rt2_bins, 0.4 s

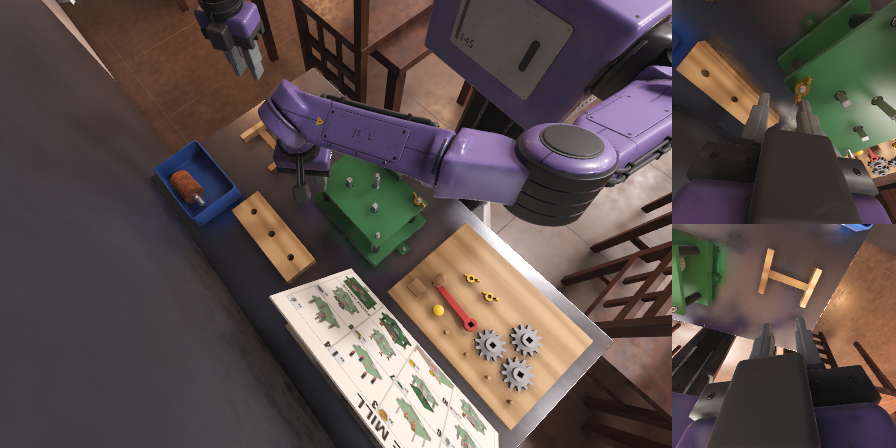R 496 -277 261, 0 1 -100, 54 -84 -1, 28. L 519 -52 151, -1 0 -100, -72 69 1, 37. Base. Camera 633 249 736, -16 -32 -93, -80 59 -6

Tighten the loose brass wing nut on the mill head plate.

0 128 128 128 128 128 128 178 125 103 128 128 127 152 158 128 128 128
